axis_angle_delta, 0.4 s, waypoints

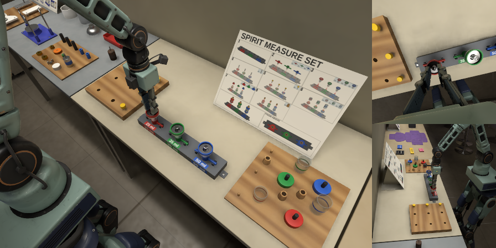R 433 -5 967, 0 0 -100, -14 -99 0, 21. Base. Camera 49 -462 1587, 49 38 -78, 55 -83 -6

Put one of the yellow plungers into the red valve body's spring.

position: -0.4 1.9 2.3; rotation: -0.29 0.31 -0.91 0.2; gripper: 3.6
base: 0.0 0.0 0.0
